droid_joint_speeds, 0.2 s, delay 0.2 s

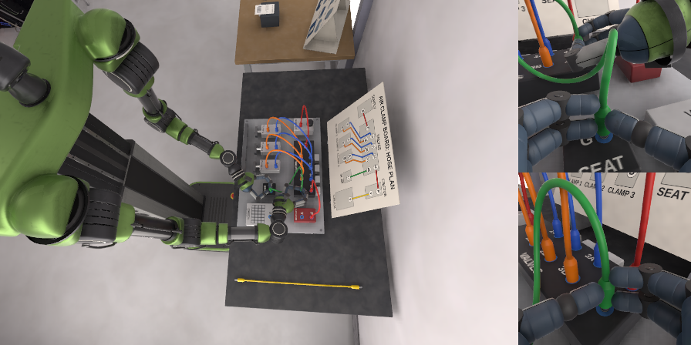R joints -5 9 69 75 -79 -6, 600 17 903, 67 69 -26, 73 -67 13, 4, tips 0 -9 127, 12 12 131, -12 12 132. L joints -26 -22 97 82 -29 4, 462 9 888, 93 -23 -27, -28 -95 -14, 4, tips 0 9 127, 12 -12 131, -12 -13 132. Torso joints 701. Base. Camera 553 -303 2014, -12 33 -94, 99 6 -11

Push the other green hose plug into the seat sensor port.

[0.01, 0.04, -0.11, 0.01, 0.01, -0.07, 1.00, 0.000, 0.007, -0.005, 0.000, -0.007, -0.005, 0.000, -0.007, -0.003, 0.00, 0.03, -0.10, 0.12, 0.01, -0.14, 1.00, 0.000, -0.005, -0.005, 0.000, 0.005, -0.002, 0.000, 0.005, -0.003, -0.001, 0.000, 0.000, 0.00]
